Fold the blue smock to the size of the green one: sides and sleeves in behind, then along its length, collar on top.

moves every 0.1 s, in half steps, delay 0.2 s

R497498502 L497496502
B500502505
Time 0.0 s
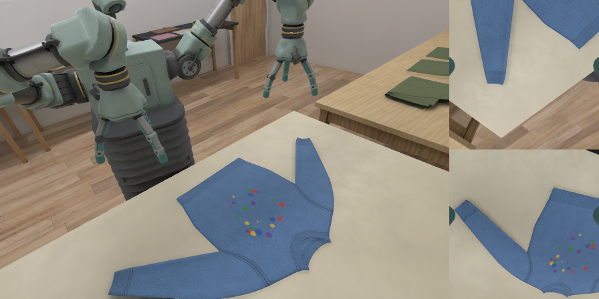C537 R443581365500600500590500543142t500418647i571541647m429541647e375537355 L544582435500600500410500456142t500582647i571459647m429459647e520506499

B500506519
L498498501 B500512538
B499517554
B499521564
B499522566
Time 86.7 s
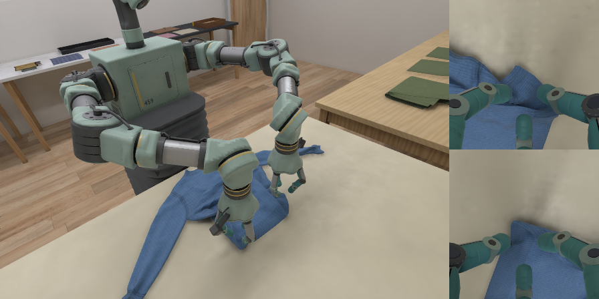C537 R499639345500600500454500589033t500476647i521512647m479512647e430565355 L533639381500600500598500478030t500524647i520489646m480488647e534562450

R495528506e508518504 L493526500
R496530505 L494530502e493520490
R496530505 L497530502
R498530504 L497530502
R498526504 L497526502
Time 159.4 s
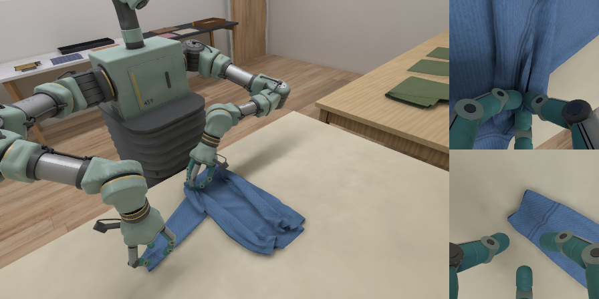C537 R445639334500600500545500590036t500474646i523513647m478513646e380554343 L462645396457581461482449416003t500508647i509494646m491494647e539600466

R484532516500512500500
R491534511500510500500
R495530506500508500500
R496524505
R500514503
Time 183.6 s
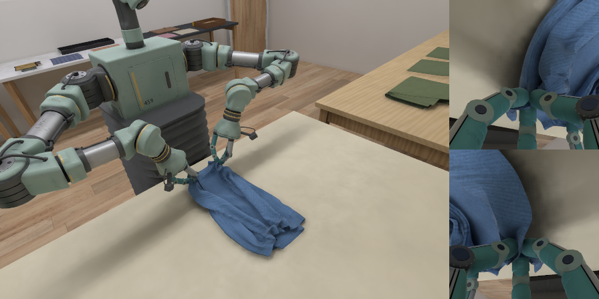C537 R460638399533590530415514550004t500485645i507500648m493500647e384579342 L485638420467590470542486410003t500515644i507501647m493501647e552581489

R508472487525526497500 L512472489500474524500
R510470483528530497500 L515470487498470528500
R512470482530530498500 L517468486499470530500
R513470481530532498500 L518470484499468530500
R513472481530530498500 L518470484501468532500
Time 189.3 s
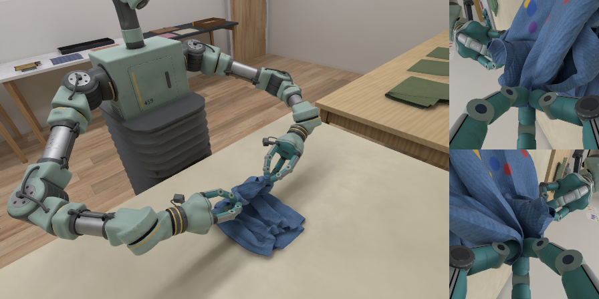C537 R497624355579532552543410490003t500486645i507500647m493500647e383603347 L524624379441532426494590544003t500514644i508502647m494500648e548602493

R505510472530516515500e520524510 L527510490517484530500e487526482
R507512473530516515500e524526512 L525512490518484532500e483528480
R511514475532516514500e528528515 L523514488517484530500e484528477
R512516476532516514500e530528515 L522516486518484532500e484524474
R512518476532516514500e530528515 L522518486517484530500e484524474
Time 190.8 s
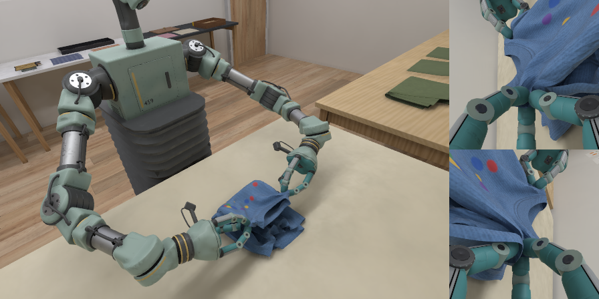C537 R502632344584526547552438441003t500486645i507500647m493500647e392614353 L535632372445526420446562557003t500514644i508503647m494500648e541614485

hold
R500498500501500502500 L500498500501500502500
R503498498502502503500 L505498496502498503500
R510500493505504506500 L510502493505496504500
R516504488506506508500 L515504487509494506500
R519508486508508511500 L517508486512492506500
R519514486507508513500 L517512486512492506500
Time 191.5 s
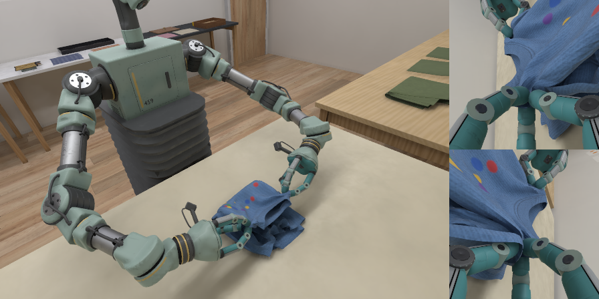C537 R503632343584526547552439440003t500486645i507500647m493500647e393614353 L535632372446526420445561558003t500514644i508503647m494500648e541613484

R515516487508508514500 L515516487512492506500
R512520489507508513500 L513520491513492508500
R511524492508508511500 L511524492513490508500
R509526496508508511500 L510526493513490508500
R508524497507508510500 L506524495511492505500
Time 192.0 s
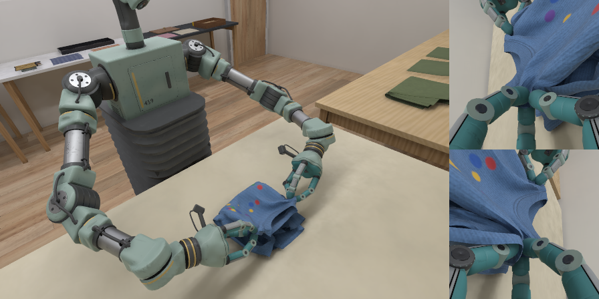C537 R506635340584531544554446435003t500486645i507500647m493500647e397612353 L539635369448530420440554559003t500514644i508503647m494500648e540612481

R503518498506506508500 L503518498508496504500
L500510500
hold
hold
R500498503
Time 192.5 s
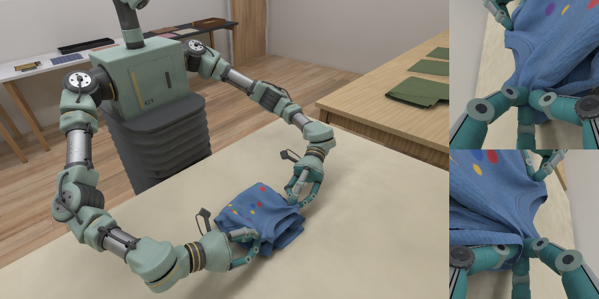C537 R508640339584534542554453430003t500486645i507500647m493500647e400612353 L541640368451534420435547560003t500514644i508503647m494500648e539612479

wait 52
R497500502i470487476m531487476 L498500501
R497502502t500511494i479492484m521492484 L498502501t500491495i477505484m520509484
R497504502t500499499i499503495m501504495 L500504503t500503500i497494495m500497495
R498502501t500490502i513512499m487512499 Lt500511503i512485499m485489499
R498500501t500487503i516512500m484513500 Lt500513504i515484500m483488500
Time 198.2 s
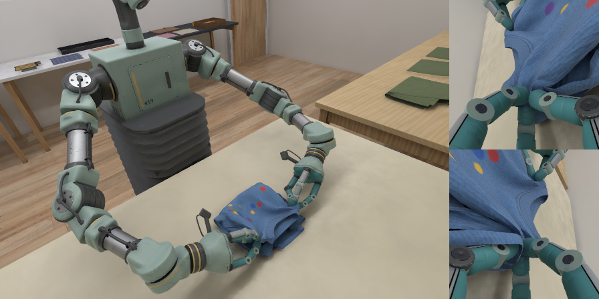C537 R508641339584534542554453430003t500486645i507500647m493500647e400613354 L541641368450534420435547560003t500514644i509503647m494500648e539612478

R497498500t500488502i517511501m483512501 L500498503t500513504i517485502m482488501
Rt500495501i508505501m492505501 L501498504t500505501i508494501m492495501
R496496498t500499500 L501496504t500501500i502499500m498499500
R496496498t500501500i499499500m501499501 L502496506t500498499
R495494496i499499500 L504494505
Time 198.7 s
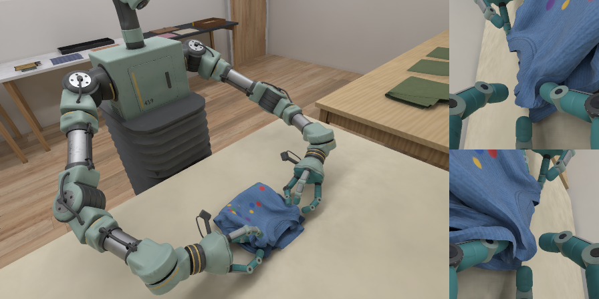C537 R508642339584534542554453430038t500473647i523514646m477514646e400613354 L541642368450534420435547560039t500528647i523485646m476486646e539612478

R494494495498500501500 L505494506502500499500t500499500i499501500
R490492493 L509492509
R487492489 L511492512503500498500
R483490487498500504500 L513490515
R481488484 L517488520503500498500
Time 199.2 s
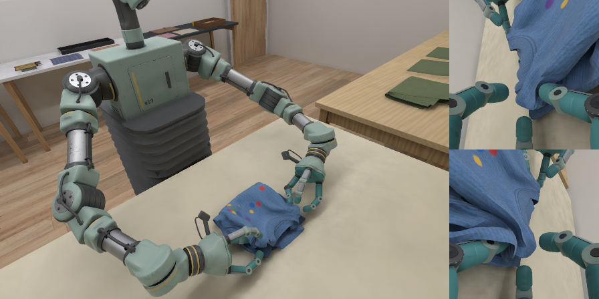C537 R507641337584534542554453430036t500474647i522513646m478513647e400612353 L542641368451535420435547560036t500526647i522487646m477487646e539612479

R477486482 L518488522
R474484481 L520486525
R472482481498500504500 L521484526503500498500
R468480483493498507500 L523480528507502493500
R466476483488496511500 L522476531509504489500e513478505
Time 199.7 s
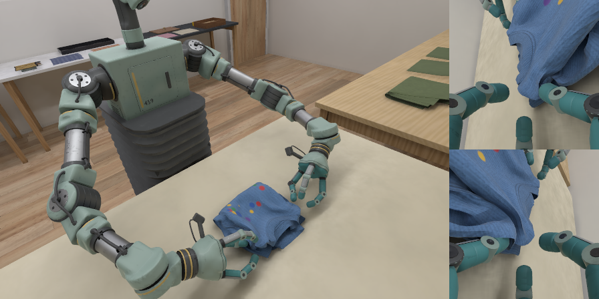C537 R504640334583536541555454430036t500474647i522513646m478513647e398611352 L545640372451536421436546561035t500526647i522487646m477487646e541610481

R460472482485494513500 L524470537513506483500
R457468482483492514500 L523466542514508482500
R453462479483492514500 L524462547514508482500
R453462479483492514500 L524460547513508483500
R464468484488494511500 L517470537511506487500
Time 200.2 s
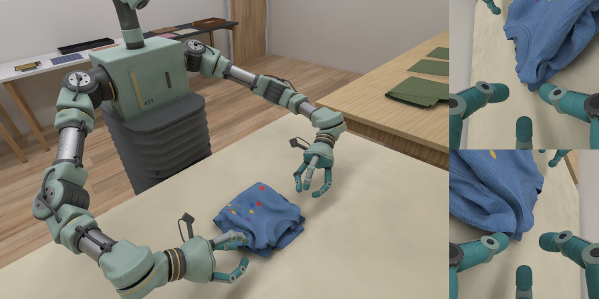C537 R497636330580544541560453435036t500474647i522513646m478513647e393605349 L550636378452545425441547565035t500526647i522487646m477487646e544605484

hold
R489490498
hold
hold
hold
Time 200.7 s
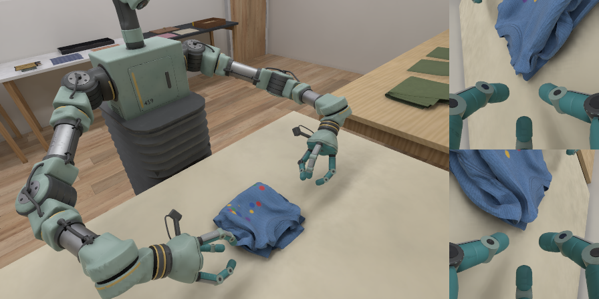C537 R491631327575553540565453441036t500474647i522513646m478513647e390600347 L554632384453553429447547571035t500526647i522487646m477487646e547600488

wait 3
R500496503 L497496502
hold
hold
L498496501
hold
L498496501
hold
R497498502t500492500i507504500m493504500 L498496504
R495498504500498500500t500484500i514508500m486508500 L496498505498500501500
R490500507502498499500t500476500i521512500m479512500 L494502509498502501500
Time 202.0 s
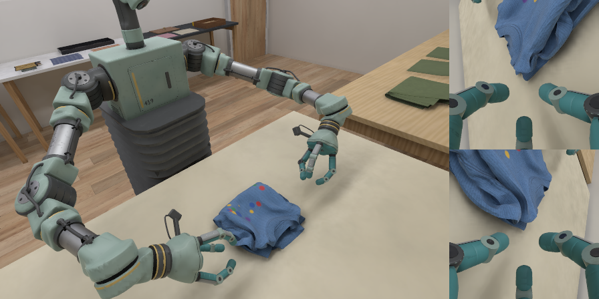C537 R491631327575553540565453441036t500474647i522513646m478513647e390599346 L554631384453553430447547571035t500526647i522487646m477487646e547599488

R484502509503496498500i517510500 L492506513498502504500
R479506515505496496500 L488510518496504505500
R474508519506494495500 L484512522496506508500
R472510523508494494500i502501500 L478516524494506509500
R471512525510492493500m499501500 L476518522494506509500
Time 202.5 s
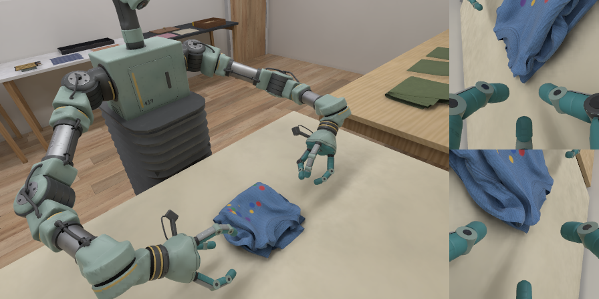C537 R489632329575551543566453442084t500449647i543525647m457525647e389600347 L553633386451551429447547571035t500526647i522487646m477487646e547601489

R475512528510492493500 L477518519494506509500
R477514529510492493500 L477518516494506509500
R481512528510492493500 L477518512493508510500
R481514528510492493500 L476518508493508510500
R485512528508492494500e504528512 L476516500493508510500
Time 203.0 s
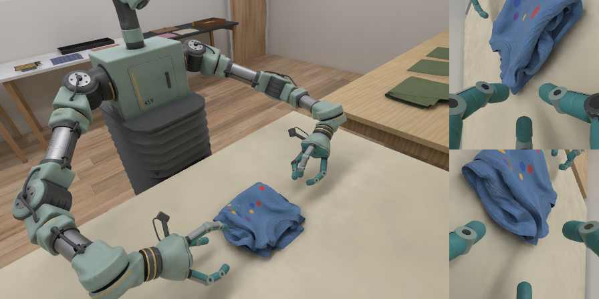C537 R484635333574545549567454442086t500449647i544526647m456526647e385604348 L549636389445546430447546571035t500526647i522487646m477487646e546605492

R487514529508492494500e506532515 L475516496494506509500e482530478
R493514532508492494500e512536516 L473516493493506507500e480532475
R500516534507492493500e516536518 L471516491493504507500
R507514534507492493500 L470514489495504506500
R511512532505494494500 L472510488494504505500
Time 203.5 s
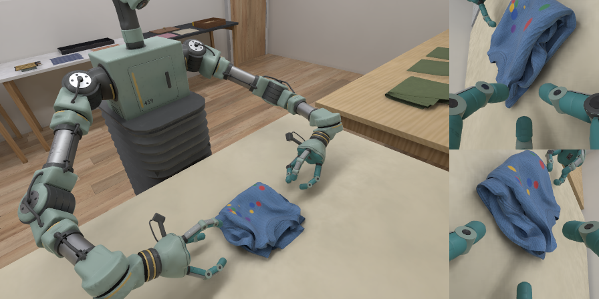C537 R482637339573539555568454443086t500449647i544526647m456526647e383609350 L544640389439539431448546572035t500526647i522487646m477487646e544610491

R509508526504496495500 L476508490
R507506520502496496500 L480504492497502502500
R505502514
L492500499
R501498504
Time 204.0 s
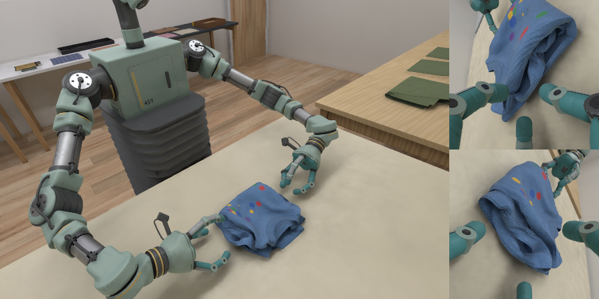C537 R484640344573535559568453444086t500449647i544526647m456526647e385614353 L539642387437535431448547571035t500526647i522487646m477487646e541614489

hold
hold
hold
R498500504 L496498508498504501500t500509500i508496500m493496500
R499502506500498500500 L493498515498508501500t500516500i514492500m486492500
R500506507 L490498517498512501500t500515500e494506485
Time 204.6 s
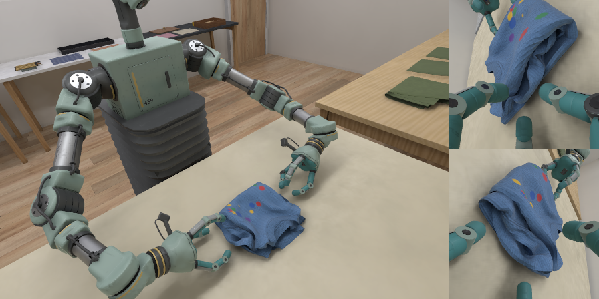C537 R484640344573534560568453444086t500449647i544526647m456526647e386615353 L539642386437535431448547571036t500526647i522487646m477487646e541615488

R501506509500496500500 L488498518500514500500e492508481
R503504510 L487500517500514500500e491508477
R503504510500496500500e519510506 L487498517500514500500e491506477
R504502512e520512508 L488498514500514500500e491504474
R505502511500496500500e521514509 L488498514500514500500e492502471
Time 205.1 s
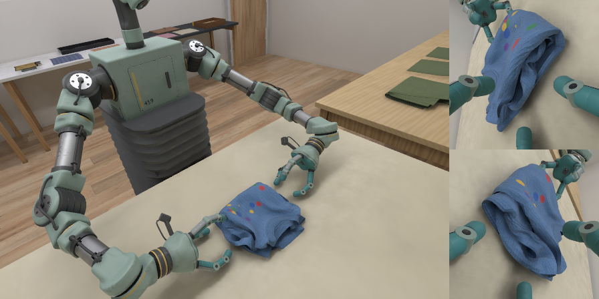C537 R484641345571534561569453445086t500449647i544526647m456526647e386615353 L537643389431534436453547575067t500542647i536479646m464479647e540616487

R505500511 L488498511500514500500e492500469
R505498511 L489498508500516500500e492496464
R508496511 L489498505499516498500e492494461
R509496513 L490498503499514498500e491494460
R511496515 L490498500500510500500e493494466
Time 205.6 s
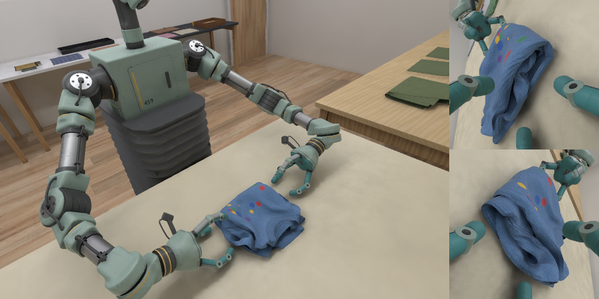C537 R485642347570534562570453447086t500449647i544526647m456526647e389617354 L535643391425534443461547579068t500542647i536479646m463479647e538617484

R511496515 L489498498500506500500e496496474
R512498516500498500500 L489496498500504500500e496498481
R513496515 L488496497500504500500
R513496515 L487496495
R515496514 L485496493500502500500
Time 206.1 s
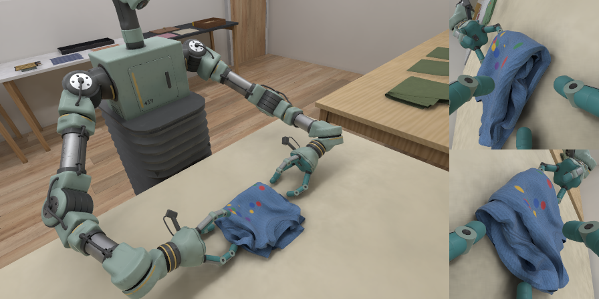C537 R488642350570534563571453447086t500449647i544526647m456526647e389618355 L533643391422534447466547581068t500542647i536479646m463479647e537616479

R513496515 L484496494500502500500
R513494515 L483496493
R513494515 L484498494500502500500
R512494513 L485498493500504500500
R512496513 L485498493
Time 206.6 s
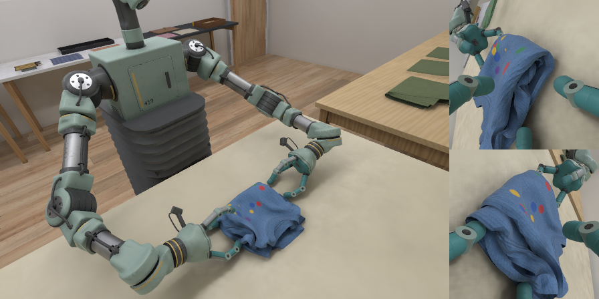C537 R491642352570534563571453447086t500449647i544526647m456526647e391618355 L531643390421534449467547582068t500542647i536479646m463479647e537616478

R512494513 L485496493
R511494515 L485496493
R511494515 L488494494
R511494515 L488494494
R511494515 L488492494
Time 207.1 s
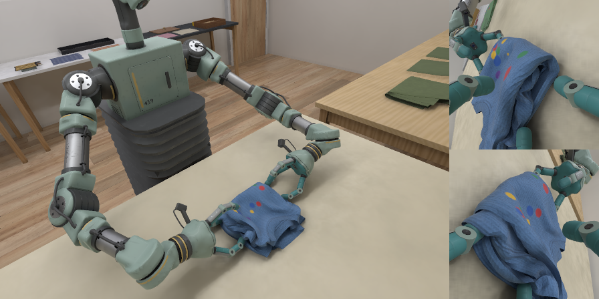C537 R493641354570534563571453447086t500449647i544526647m456526647e393619356 L528643388420534450468547582068t500542647i536479646m463479647e536617477

R512494513 L489492491
R511492512 L489492491
R507494510
hold
hold
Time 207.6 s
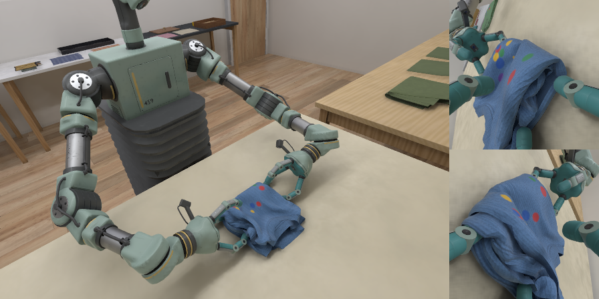C537 R496641356570534563571453447086t500449647i544526647m456526647e394619356 L526642386420534450468547582068t500542647i536479646m463479647e535617476

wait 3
R497498500 L501498504
R493498497 L503498508
R490498493 L507498510
R483498487 L512496513
R478498484 L516496516
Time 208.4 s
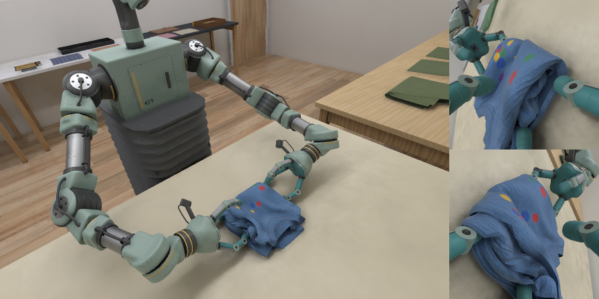C537 R496641356570534563571453447086t500449647i544526647m456526647e394619356 L526642386420534450468547582068t500542647i536479646m463479647e535617475

R476498480 L518494519
R473498480 L520496520
R472498478 L521496522
R471498477 L524496522
R471498477 L524496522500498497500e502496499
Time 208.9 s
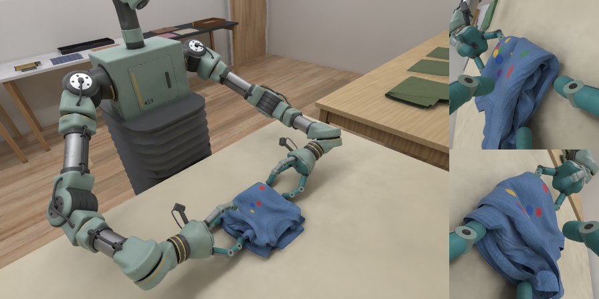C537 R492641353570534563571453447086t500449647i544526647m456526647e392618356 L530642389420534450468547582068t500542647i536479646m463479647e536616477

R470496475498498501500 L525494524502498496500e503498500
R470490475494498505500 L524490527505496494500
R469482473491500509500 L527482527506494491500
R467472472488500511500 L528474529508492487500
R465464471489500513500 L528468529509492486500
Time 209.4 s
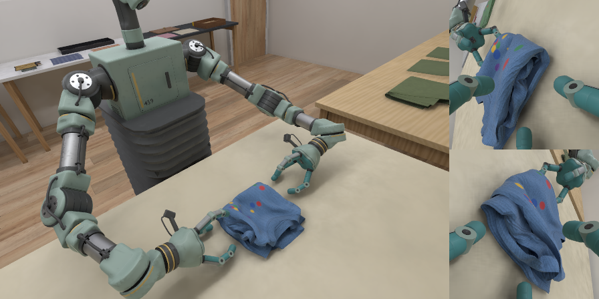C537 R486641348569536563572453448086t500449647i544526647m456526647e390617354 L535641393422536449468546583068t500542647i536479646m463479647e537616478

R467462475491500511500 L527466527508492487500
R471464477491500509500 L522468524507494490500
R478474484493500507500 L516476518505496494500
R486480488 L509482513504498495500
R491488494 L506490508
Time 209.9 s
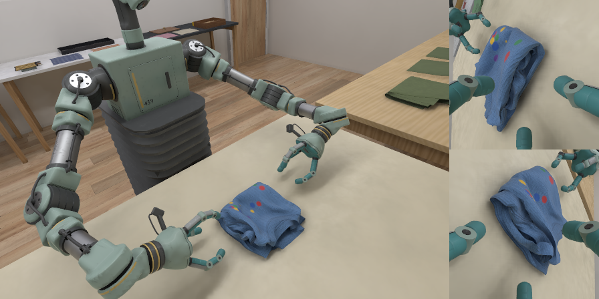C537 R480635342566545560575455451086t500449647i544526647m456526647e385611351 L541636398428545448468545583068t500542647i536479646m463479647e541613486

hold
hold
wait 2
R501494504t500505500i496498500m504497500 L496494501500498500500t500504500i504498500m497498500
R505492506502500499500 L492490496498498501500
R509488513502500496500t500505500i496498500 L486486491498496504500i503498500
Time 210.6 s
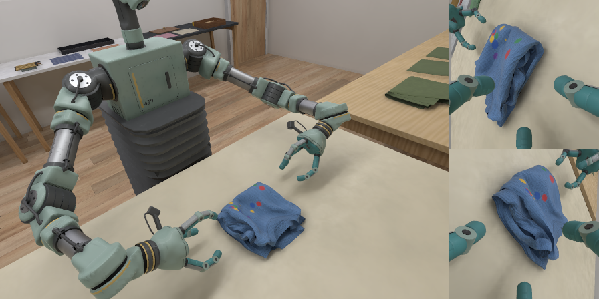C537 R479634341565547560576456452086t500449647i544526647m456526647e384608350 L542635399429547448468544584068t500542647i536479646m463479647e542611487

R516484518504500495500i496498499m504498499 L481482484495494506500
R523480525507500493500t500507499i491495499m509495499 L471476477493492507500
R532478531509500491500t500501500i499499500m501500500 L466472470491490509500
R536476536510500490500t500499500 L461472466491490511500
R538478539509500489500m496502500 L459474463491490511500
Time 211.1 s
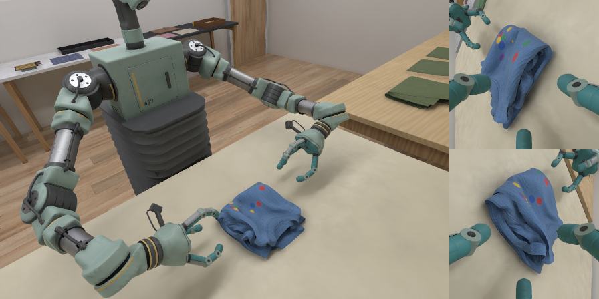C537 R481632343566544560575455451073t500455647i538522646m462522646e385609350 L540633397429544445464545582075t500546647i539477646m461477646e542612488

R538484539509500489500i502501500 L456480463489490513500
R541490540509500489500 L455486461489492513500
R543492543510500490500 L454490459490494510500
R545494546510500490500 L452496458490496510500
R547496548510500490500 L450496457490498510500
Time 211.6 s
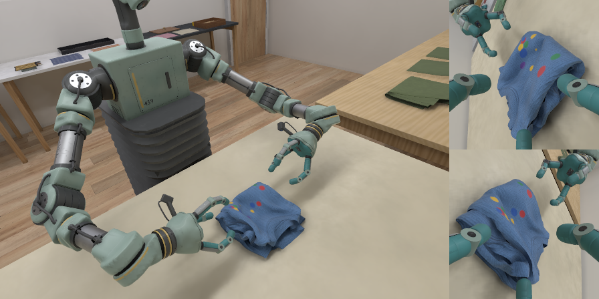C537 R488628350569536563572453448075t500455647i539522646m461523646e389612352 L532628389430535438456547577075t500546647i539477646m461477646e539617487

R547498548509500489500 L450496457490498510500
R543498543509500489500 L455498461490500510500
R537498538507500490500 L461498466491500509500
R529502531507500493500 L469502473493500507500
R522506524 L474506481
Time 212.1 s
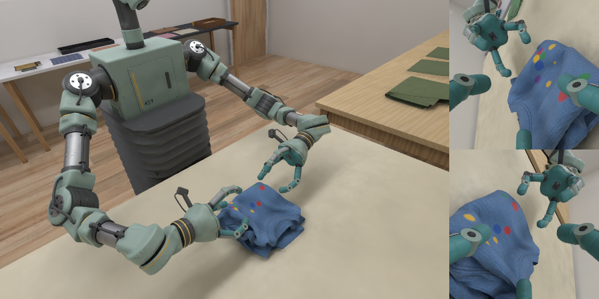C537 R498628358571527565568452445075t500454647i539523646m461523646e395617355 L523628381429527435451548573075t500546647i539477646m461477646e534622482

R516512518 L481514487
R512518513 L485518489
R507522510 L488522494
R506522508 L492522496
R502522506 L494520499
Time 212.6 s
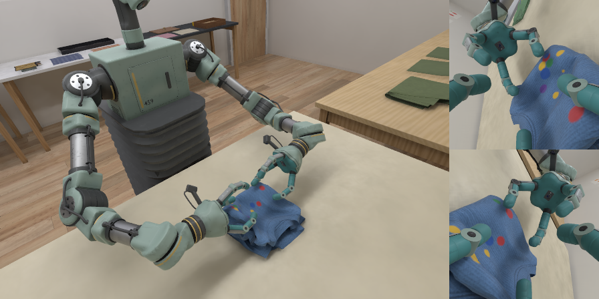C537 R502630362572522566567451444075t500454647i539523646m461523646e398620358 L518630377428522434450549572075t500546647i539477646m461477646e531625479

R500520503 L498518501
R497518502 L498518501
R498516501 L498518501
R500516503 L498516501
R500516503 L498516501
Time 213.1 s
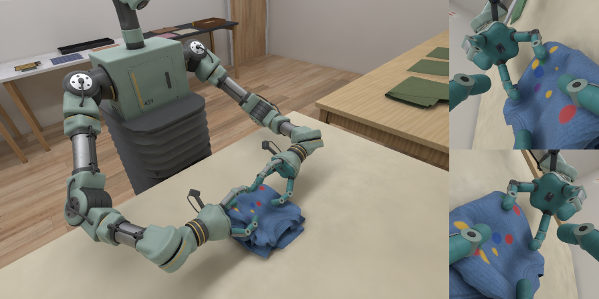C537 R503634363572522566567451444075t500454647i539523646m461523646e399622359 L518634376428522434450549571075t500546647i539477646m461477646e529627478

R500516503 L498516501
R498514501 L497514502
R498512501 L497512502
R498510501 L500510503
hold
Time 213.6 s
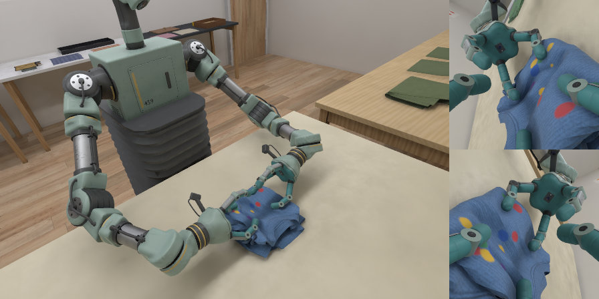C537 R503638363572522566567451444075t500455647i539523646m461523646e400623360 L517638376428522434450549572075t500546647i539477646m461477646e528628478

R500504503 L500504503
Rm499501500 L498502501
hold
R498500501t500499500 Lm499500500
Rm499500501 Lt500502500
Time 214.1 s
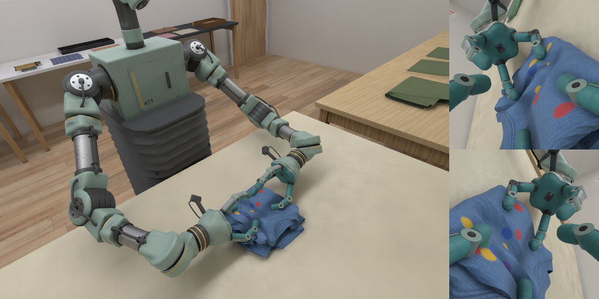C537 R503639363572522566567451444075t500455647i539523646m461523646e400624361 L517639376428522434450549572074t500545647i539477646m461477646e528628478

hold
hold
Rm499500500 Lt500503500
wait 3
Lm498500500
Rm498500499
hold
hold
Rt500498500
Lt500503500
hold
Rt500499500
Rm498499501
hold
hold
Rm499500500 Lm499500501
hold
Rm500501500 Lm500500501
hold
Lt500502501
hold
Lm500500499
hold
Lt500502500
Rt500500501
hold
Rm500499499 Lm499500500
hold
R500500503t500499499 L498502501502500499500
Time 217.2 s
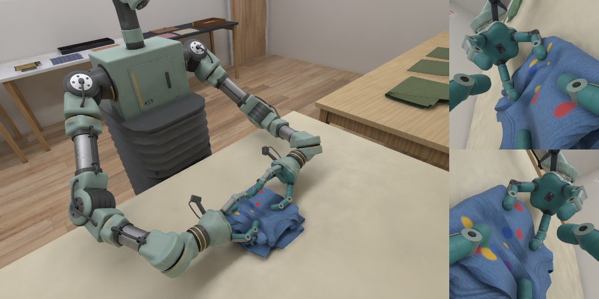C537 R503639363572523566567451444074t500455647i539523646m461522646e400624361 L517639376428522434450548572075t500546647i539477646m461477647e528628478

R500502503498500501500m499500500 L498504501
R500504503497500502500 L498506501502500496500
R498506501 L498508504502500496500t500502500
R498504501497500502500 L498508504502500496500
R498504501497500502500m498500501 L500506503502500496500m498500500
L498506501502500496500t500503500
hold
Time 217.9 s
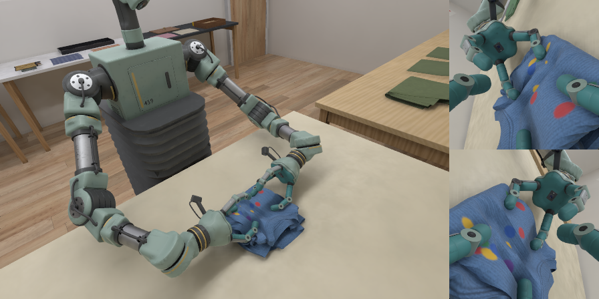C537 R503640363571524566568451445074t500455646i539523646m461523646e401624361 L517640376428524435450548572074t500545647i539477646m461477647e528628478

Rm498500500 Lt500504500
Rt500498500
hold
Lt500504500
Rt500498501 Lt500505500
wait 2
R498496501t500497500 L500500503
R498490501 L500494503
R498480501498502501500 L500484503
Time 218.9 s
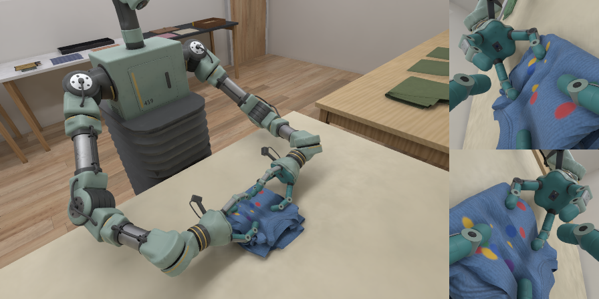C537 R503641363571526566568452445075t500455647i539523646m461523647e401624360 L517640376429526435451548573075t500545646i539477646m461477647e528628477

R498468501e495482486 L498472504500500497500t500504501
R497458500 L499462506
R496452501498500501500t500499500 L499454506500500497500m500499500
R494454499t500501500m501500500 L502454506500500497500t500497500i497502500m504502500
R493456497497500502500i499499500 L505456506502498496500t500492499i492505499m509504499
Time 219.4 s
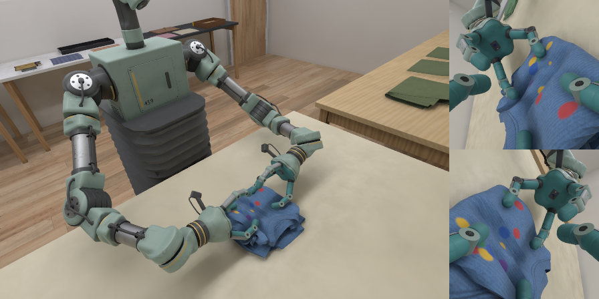C537 R503636363571527565568452445077t500452647i539523646m459523647e399622359 L517637376429527435451548573078t500549647i539477646m459477647e529627478

R491460491496502505500t500505499i494497499m506497499 L511460509504498495500t500497499i501500500m501500500
R488462484t500501500i501500500m501500500 L518462512505498496500
R481466474495504506500 L526466516505496496500t500502500
R479468468 L534468520505496496500
R476472463494504505500i501501500 L538474522504496495500
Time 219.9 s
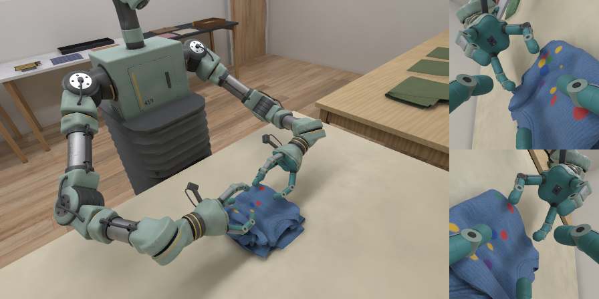C537 R502629361571530564569452445072t500455646i537521646m462522646e397617356 L520629377430530435452548574073t500545646i538478646m462478646e533623480

R477478465 L537478520504498495500m499500500
R481484470498502504500 L532484517504498495500
R485490479498502504500 L524488512
R489494488
hold
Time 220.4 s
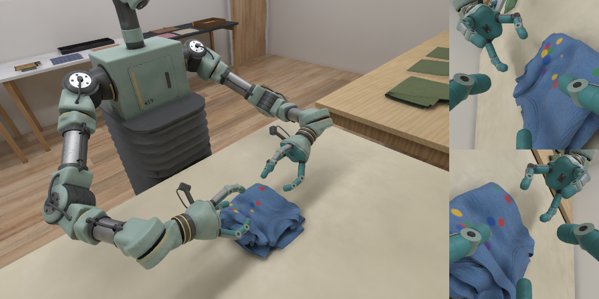C537 R498625354571533561569453445075t500454647i539523646m461522647e394613353 L527625380433534434452547574075t500546646i540477646m461478646e537618482

hold
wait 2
R497496500t500509500i493496500m507496500 L502496503500498500500
R494498495t500503500i497498500m503498500 L508498504500496500500
R489500485t500510498i487493498m513492497 L517500507500494500500
R482502476499502498500t500505500i496498500m505497500 L529504509500490500500
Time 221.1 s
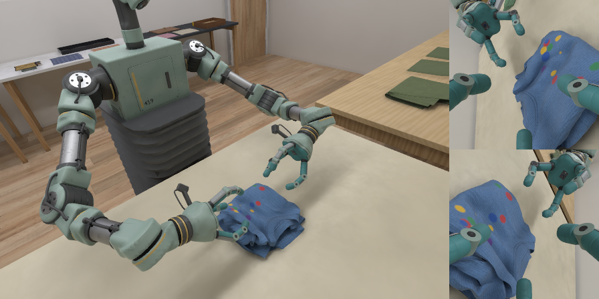C537 R497625353571534561569453445073t500455647i538522646m462522647e393612352 L528625381433534434452547574075t500546646i540477646m461478646e538617483

R475506466i496498500m504498500 L541508512500486500500
R471510459500504500500t500503501i499499501m501500501 L549512514500482500500
R470514458500504500500t500507498i490494497m510495497 L552514514500480500500
R472516461500504500500t500502500i499499500m501500500 L551516513500478500500
R479520468500504500500 L543518511500478500500
